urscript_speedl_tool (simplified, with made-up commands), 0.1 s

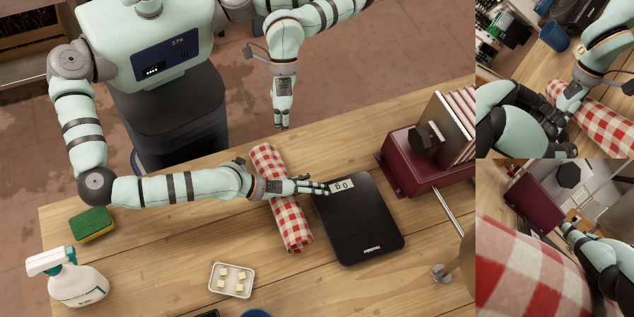R 113 1055 473, 46 89 -2, 88 -46 -5, 25, tips 48 87 62, 22 120 82, 4 129 86. L 68 883 599, 0 100 0, -8 0 100, 19, tips 13 -24 104, 18 -55 105, 4 -55 105. Base. Camera 1073, -3 87 49, 100 3 0

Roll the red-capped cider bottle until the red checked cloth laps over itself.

right: speedl(in_tool([0.001, 0.031, -0.069, 0.00, 0.00, 0.00]), a=5)
right: rq_move(176)
right: set_thumb([0.000, 0.000, 0.000])
right: set_index([0.000, 0.000, 0.000])
right: set_middle([0.000, 0.000, 0.000])
left: speedl(in_tool([0.000, 0.000, 0.000, 0.00, 0.00, 0.00]), a=5)
left: rq_move(195)
left: set_thumb([0.000, 0.000, 0.000])
left: set_index([0.000, 0.000, 0.000])
left: set_middle([0.000, 0.000, 0.000])
set_base([0.000, 0.000, 0.00])
